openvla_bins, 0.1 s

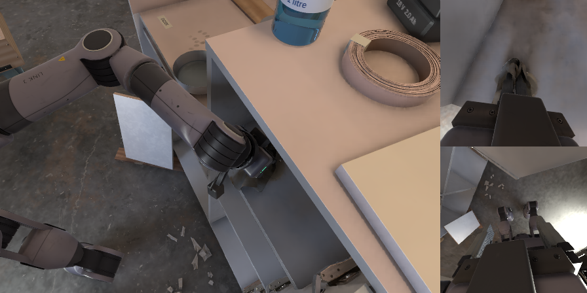R -252 278 269, -3 50 86, -31 82 -49, 94. L 96 16 575, 46 8 88, 62 68 -38, 8. Camera 1400, 4 -50 -86

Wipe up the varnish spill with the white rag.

128 128 128 128 128 128 255 121 123 131 128 128 128 11
